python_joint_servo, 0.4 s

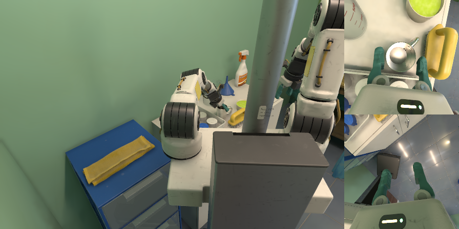R joints 17 7 2 127 13 38 -50, 407 -239 232, 19 10 -98, 44 -90 -1, 48. L joints -4 85 17 48 20 23 -63, 653 -13 -2, 38 -42 -82, -74 -67 0, 71. Torso joints 778. Camera -457 126 748, 80 12 -59, 10 -99 -6
right.servo_j([0.290, 0.119, 0.040, 2.208, 0.226, 0.663, -0.873])
right.gripper.move(0.048)
left.servo_j([-0.075, 1.488, 0.294, 0.833, 0.342, 0.402, -1.092])
left.gripper.move(0.071)
torso.move(0.778)

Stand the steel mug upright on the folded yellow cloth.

left.servo_j([-0.086, 1.517, 0.289, 0.790, 0.341, 0.409, -1.086])
